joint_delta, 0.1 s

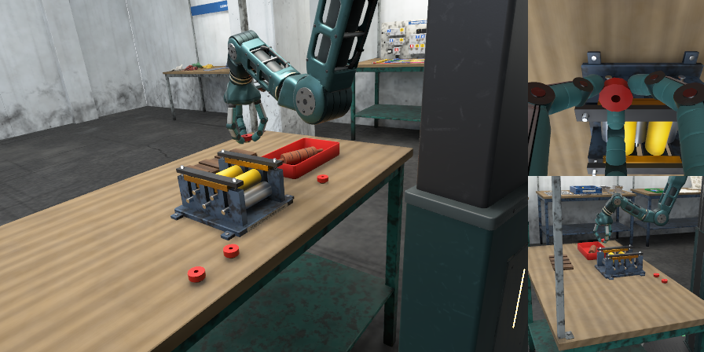R joints -1 14 106 -11 -80 -165, 509 -18 151, 0 -1 -100, -96 29 -1, 26, tips 0 -22 152, 19 11 151, -18 10 152. Torso joints 823. Base. Camera -323 510 411, 77 -53 -36, -59 -80 -9

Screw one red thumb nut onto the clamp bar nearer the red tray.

R443541460505498499485t500508497i488493494m512493494
